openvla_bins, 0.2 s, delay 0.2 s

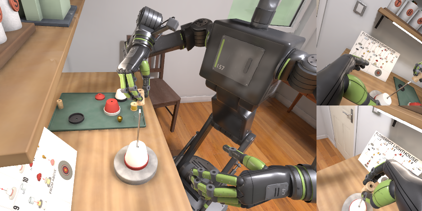R -51 -29 525, 18 93 33, -68 36 -64, 14, tips 15 30 124, 24 57 125, 6 62 125, -10 43 56, -22 42 51. L 120 122 399, -63 -18 75, 76 -31 57, 96, tips 15 12 123, 21 -106 124, 4 -106 125, -13 -107 122, -28 -104 102. Base. Camera 625, 12 -80 -59

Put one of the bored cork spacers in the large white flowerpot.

128 133 129 141 122 138 1 128 128 128 128 128 128 128 128 128 128 128 128 128 128 128 128 128 128 128 128 128 255 128 128 128 128 128 128 128 128 128 128 128 128 128 128 128 128 128 128
